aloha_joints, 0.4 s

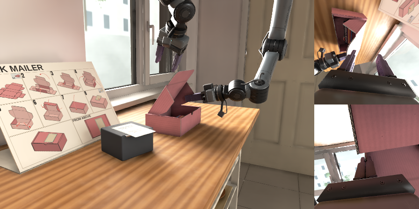R joints 6 21 -89 81 75 -14 29, 376 -75 846, 97 8 -23, -9 100 -3, 6. L joints 38 55 -65 132 -50 -44 44, 389 113 1003, 44 -37 -82, 90 12 43, 60. Torso joints 623. Base. Camera -38 922 1034, 49 -85 -20, -87 -50 0
[0.660, 0.963, -1.134, 2.297, -0.868, -0.773, 0.767, 0.64, 0.105, 0.368, -1.551, 1.422, 1.310, -0.245, 0.515, 0.06, 0.623, 0.000, 0.000, 0.000]

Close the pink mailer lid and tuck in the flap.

[0.755, 0.680, -1.216, 2.190, -1.158, -0.833, 1.019, 0.64, 0.107, 0.367, -1.551, 1.422, 1.305, -0.248, 0.513, 0.00, 0.623, 0.000, 0.000, 0.000]
